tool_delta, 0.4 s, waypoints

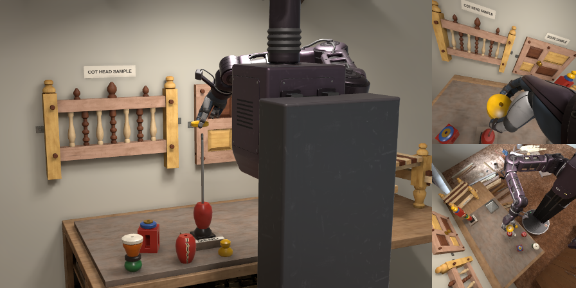R -45 243 1614, -41 91 -2, -4 0 100, 46, tips 13 9 104, 20 68 106, 5 68 105, -9 35 47, -18 35 43. Base. Camera 631, 0 19 98, 100 0 0

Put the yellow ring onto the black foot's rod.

R429508642500500500486t500509499i500494500m500494499r500500500l500500500
